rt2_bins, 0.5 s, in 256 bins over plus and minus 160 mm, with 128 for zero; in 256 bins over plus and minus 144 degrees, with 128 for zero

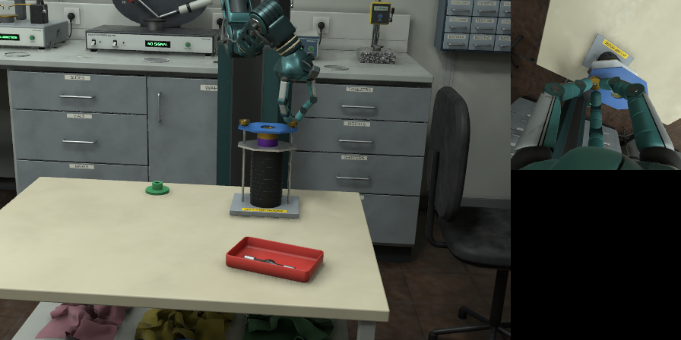R 410 379 246, 0 -1 -100, 42 -91 1, 14, tips 0 -16 152, 13 8 153, -13 8 153. Base. Camera 1868 1031 602, -85 -44 -30, -46 89 3

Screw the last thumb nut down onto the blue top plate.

0 128 128 121 128 128 107 231 128 128 128 128 128 128 128 128 128 128 128 128
